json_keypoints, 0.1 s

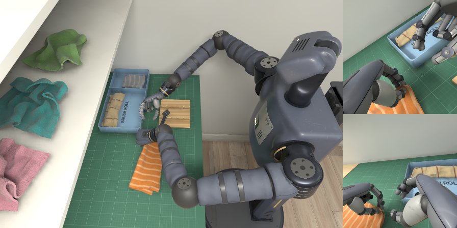R 572 -190 892, 6 76 -64, 100 -8 0, 33, tips 15 23 124, 24 71 125, 7 71 125, -10 40 66, -21 39 59. L 575 -100 831, -4 -23 -97, -98 20 -1, 0, tips 16 -41 122, 23 -56 124, 6 -56 124, -10 -43 56, -22 -41 50. Base. Camera 425 547 1840, 3 -63 -78, -100 -5 0
{"right": {"points": [565.1, -281.6, 969.6, 545.8, -187.9, 892.4, 598.8, -192.1, 892.4], "thumb": [14.7, 22.9, 124.0], "index": [24.0, 71.2, 125.2], "middle": [6.7, 71.2, 125.2], "ring": [-9.9, 40.1, 66.2], "little": [-21.4, 39.2, 59.4]}, "left": {"points": [580.1, -72.2, 947.2, 565.3, -98.3, 830.6, 585.3, -102.4, 830.8], "thumb": [15.6, -40.6, 122.2], "index": [22.9, -55.7, 124.2], "middle": [6.4, -56.4, 124.0], "ring": [-9.9, -43.1, 55.7], "little": [-21.8, -41.5, 50.5]}, "base": [0.0, 0.0, 0.000]}

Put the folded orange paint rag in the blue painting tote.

{"right": {"points": [565.2, -281.8, 969.6, 546.0, -188.1, 892.4, 598.9, -192.3, 892.4], "thumb": [15.0, 22.9, 124.1], "index": [24.0, 71.7, 125.2], "middle": [6.6, 70.5, 125.1], "ring": [-10.0, 39.8, 65.7], "little": [-20.9, 39.2, 58.9]}, "left": {"points": [575.9, -64.5, 954.2, 562.6, -97.8, 839.3, 582.3, -101.5, 839.8], "thumb": [15.7, -43.9, 121.1], "index": [22.5, -53.4, 123.4], "middle": [6.3, -55.0, 123.6], "ring": [-10.3, -42.7, 55.8], "little": [-21.5, -41.5, 50.4]}}
